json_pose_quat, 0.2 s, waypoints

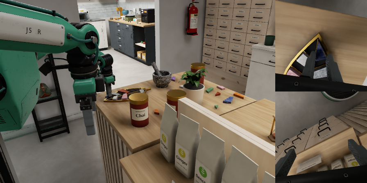R 392 -310 289, 0 0 -100, 0 100 0, 110. L 441 384 42, 0 1 -100, -32 95 1, 22. Base. Camera 450 -820 581, 13 90 -41, 99 -16 -5
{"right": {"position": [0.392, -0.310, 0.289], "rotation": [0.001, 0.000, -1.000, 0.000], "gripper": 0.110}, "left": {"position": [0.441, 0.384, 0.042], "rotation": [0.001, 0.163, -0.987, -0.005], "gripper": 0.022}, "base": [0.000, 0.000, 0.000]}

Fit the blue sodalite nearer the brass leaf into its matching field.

{"left": {"position": [0.441, 0.385, 0.032], "gripper": 0.000}}
